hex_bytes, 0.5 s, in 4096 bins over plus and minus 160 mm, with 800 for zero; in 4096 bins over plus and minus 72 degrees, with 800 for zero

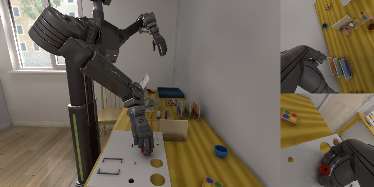R 17 305 414, 0 100 0, 37 0 -93, 21, tips 9 21 104, 20 54 105, 3 54 105, -9 36 47, -18 35 43. L 115 -34 945, 15 88 45, -41 -36 84, 81, tips 13 10 103, 18 -89 104, 3 -90 105, -11 -90 102, -24 -88 86. Base. Camera 406, 0 25 97, 100 0 0

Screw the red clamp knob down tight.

80080A7FA8008008009AC81D7C980480085680280386E80D8027EA8317FB7F3838800800800800800800000800800800800800800800800800800800800800800800800800800
